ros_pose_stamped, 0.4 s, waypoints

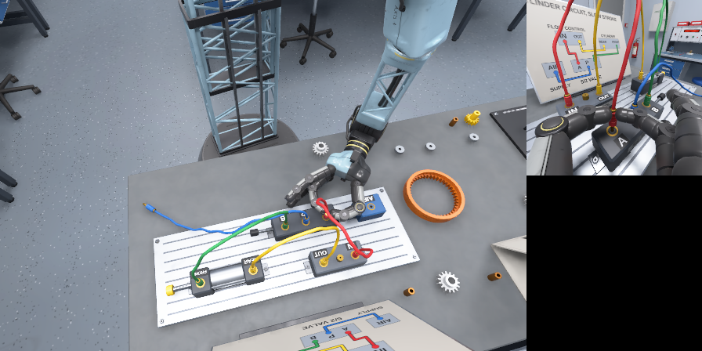R 686 -27 87, 62 -76 -21, -77 -63 0, 4, tips 0 -16 158, 30 95 176, 0 11 160, -30 95 176. Base. Camera 906 -273 781, -48 18 -86, 37 93 -2
pose: {position: {x: 0.6860, y: -0.0268, z: 0.0871}, orientation: {x: 0.704, y: -0.333, z: 0.566, w: 0.269}}
gripper: {position: 0.0039}
thumb: {thumb_x: 0.0000, thumb_y: -0.0157, thumb_z: 0.1575}
index: {index_x: 0.0303, index_y: 0.0951, index_z: 0.1759}
middle: {middle_x: 0.0000, middle_y: 0.0114, middle_z: 0.1598}
ring: {ring_x: -0.0303, ring_y: 0.0946, ring_z: 0.1761}
base: {forward: 0.0000, left: 0.0000, turn_left: 0.000}

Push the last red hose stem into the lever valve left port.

pose: {position: {x: 0.6839, y: -0.0246, z: 0.0819}, orientation: {x: 0.703, y: -0.332, z: 0.568, w: 0.271}}
gripper: {position: 0.0000}
thumb: {thumb_x: 0.0000, thumb_y: 0.0019, thumb_z: 0.1460}
index: {index_x: 0.0303, index_y: 0.0949, index_z: 0.1761}
middle: {middle_x: 0.0000, middle_y: -0.0175, middle_z: 0.1379}
ring: {ring_x: -0.0303, ring_y: 0.0947, ring_z: 0.1760}
